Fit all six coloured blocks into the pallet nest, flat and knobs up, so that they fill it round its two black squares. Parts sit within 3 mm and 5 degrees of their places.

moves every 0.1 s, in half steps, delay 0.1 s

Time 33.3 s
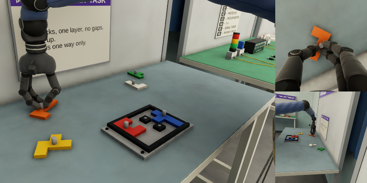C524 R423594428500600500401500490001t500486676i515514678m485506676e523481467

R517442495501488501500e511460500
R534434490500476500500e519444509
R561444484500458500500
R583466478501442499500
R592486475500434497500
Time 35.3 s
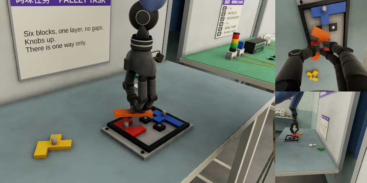C524 R506580406500600502561501421001t500486676i515514678m485505676e552435484

R586500475499438499500e512480492
R576502476499444499500e509484492
R562514481500458497500e498498491
R546524485500472497500e488510492
R526526493500486497500e485516498
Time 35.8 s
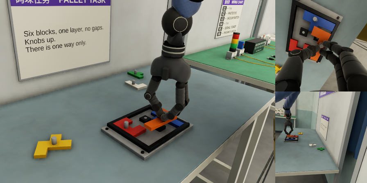C524 R527583400501600502592500461001t500486676i515514678m485505676e554430480

R510524496e484518501
R503514497
hold
hold
hold
hold
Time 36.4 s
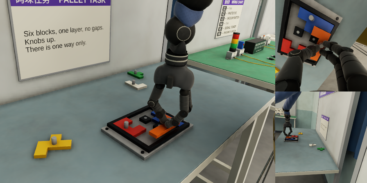C524 R528587400502600502593499463001t500486676i515514678m485505676e551432480

R500498497
R499498496
hold
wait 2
R501500499
R500502500501502499500
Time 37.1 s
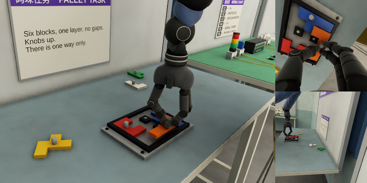C524 R528587399502600502593499463001t500486676i515514678m485505676e551432479

R500504500
R500504497501502499500
R500506497
R500508497
R500510497
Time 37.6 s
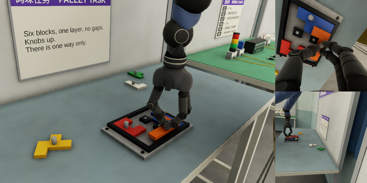C524 R528589400503600502592498462001t500486676i515514678m485505676e550433479

R501510499
R501508499
R502508496
R502506496
hold
